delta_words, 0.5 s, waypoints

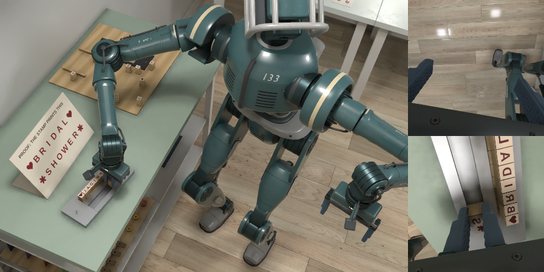R -230 1412 896, -10 99 6, -84 -12 53, 17. L 417 1155 625, 0 100 0, -78 0 63, 110. Base. Camera 1456, 4 79 61, 100 -5 0

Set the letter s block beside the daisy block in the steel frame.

R left 2 down 8 away 4 tipnear 4 tipright 6 close 17 B500500500
